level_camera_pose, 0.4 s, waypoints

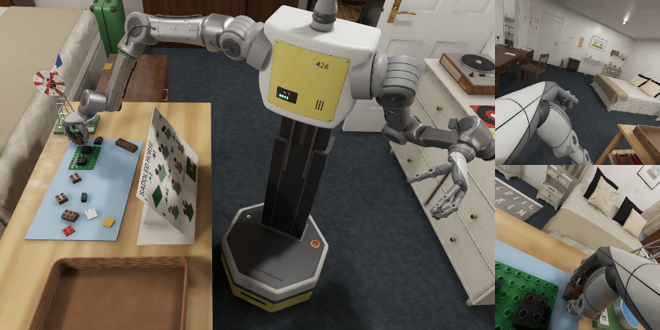R -644 1038 1105, 0 100 0, -99 0 17, 30, tips 14 25 134, 26 71 136, 7 71 136, -11 43 71. L 523 706 601, -78 59 -20, -20 6 98, 104, tips 9 10 133, 25 -112 135, 6 -113 135, -11 -113 131. Camera 1066, 5 72 69, 100 -7 0
R339760526500600500401500517030t500500500i500500500m500500500r500500500 L631677400422559480480506598104t500500500i500500500m500500500r500500500

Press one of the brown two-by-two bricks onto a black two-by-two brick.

R341752522494600501401493514011t504537487i497480494m499486493r500500497
